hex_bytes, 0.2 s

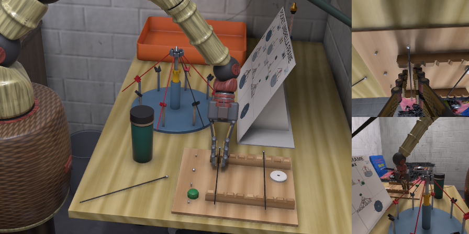R 155 934 1278, -6 87 -50, 99 0 -13, 13. Camera 1831, 1 52 85, 100 -2 0

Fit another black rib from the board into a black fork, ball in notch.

800800800800800800FEC
